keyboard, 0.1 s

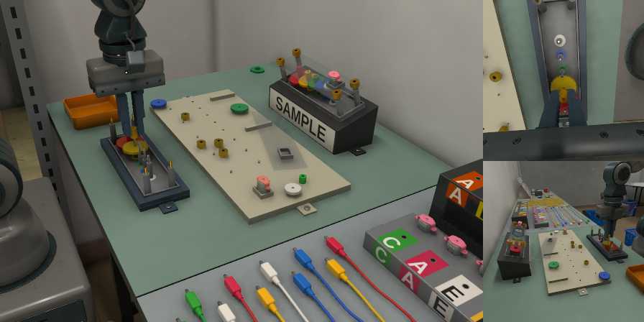R -178 384 723, 0 100 0, -88 0 -48, 11. Camera 1275, 1 53 85, 100 -1 0

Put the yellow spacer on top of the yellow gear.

> f5 x11
